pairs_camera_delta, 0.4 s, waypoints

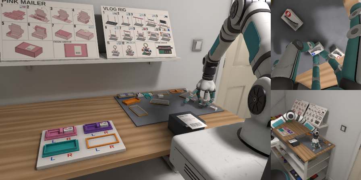R 401 78 1068, -5 94 34, 38 33 -86, 22, tips 0 -19 147, 103 -34 137, 11 16 146, -11 16 146, -103 -33 137. Base. Camera 453, 4 -94 -34

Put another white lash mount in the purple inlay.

position x=-29 y=-50 z=-35 rotation rx=+0.4 ry=-9.1 rz=-3.2 grip=-15 thumb thumb_x=+0 thumb_y=+4 thumb_z=-2 index index_x=+0 index_y=+0 index_z=+0 middle middle_x=+0 middle_y=-2 middle_z=-1 ring ring_x=+0 ring_y=-2 ring_z=-1 little little_x=+0 little_y=+0 little_z=+0 | base forward=+0 left=+0 turn_left=+0.0
